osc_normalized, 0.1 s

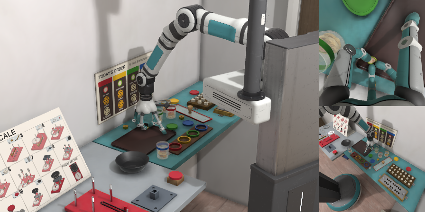R 649 170 7, 0 0 -100, -2 100 0, 17, tips 0 -16 132, 104 -33 137, 10 14 132, -10 13 132, -105 -34 135. Base. Camera -1065 1154 971, 78 -48 -40, -53 -85 -1

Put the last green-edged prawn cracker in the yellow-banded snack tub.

[0.004, -0.005, 0.077, 0.005, -0.001, -0.007, 0.82, 0.000, 0.000, 0.000, 0.000, 0.000, 0.000, 0.000, 0.000, 0.000, 0.000, 0.000, 0.000, 0.000, 0.000, 0.000, 0.000, 0.000, 0.000]
